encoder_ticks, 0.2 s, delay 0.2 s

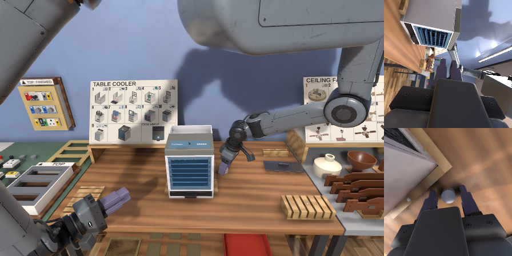R joints -2 14 -29 75 -19 -50 12, 373 -129 17, 21 16 -97, 59 -81 -1, 50. L joints -12 51 -60 62 27 81 129, 202 299 169, 38 -92 7, -2 7 100, 11. Torso joints 682. Base. Camera -309 277 608, 84 -32 -44, -36 -93 -3
2022,2205,1720,2905,1827,1484,2185,50,1917,2629,1365,2758,2360,2966,3520,11,682,0,0,2048

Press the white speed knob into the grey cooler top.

2022,2206,1721,2908,1826,1482,2186,17,1917,2630,1365,2758,2360,2966,3520,11,682,0,0,2048
